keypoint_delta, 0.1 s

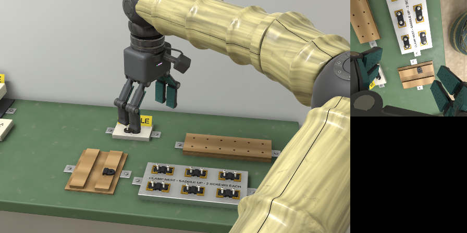R -52 570 910, -2 100 1, -63 0 -78, 98. Camera 1533, 0 54 84, 100 0 0

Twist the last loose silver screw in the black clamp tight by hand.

R497497489513499508496499487
